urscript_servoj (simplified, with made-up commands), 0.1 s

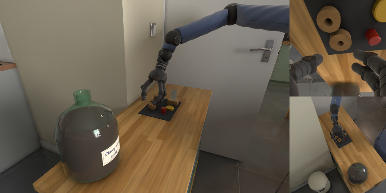R joints 108 62 -122 107 -43 13 -17, 780 -333 793, 22 45 -86, -90 44 0, 62, tips 0 -43 177, 15 41 178, -15 41 178. Torso joints 560. Base. Camera 624 461 1171, 21 -89 -41, -97 -23 0
servoj([1.8846, 1.0841, -2.1336, 1.8607, -0.7547, 0.2282, -0.2928])
rq_move(152)
set_thumb([0.000, -0.043, 0.177])
set_index([0.015, 0.041, 0.178])
set_middle([-0.015, 0.041, 0.178])
set_torso([0.560])
set_base([0.000, 0.000, 0.0000])

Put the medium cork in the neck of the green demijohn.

servoj([1.8978, 1.0613, -2.1449, 1.8120, -0.7894, 0.3324, -0.4510])
rq_move(151)
set_index([0.015, 0.042, 0.179])
set_middle([-0.015, 0.042, 0.179])
set_base([0.000, 0.000, 0.0002])
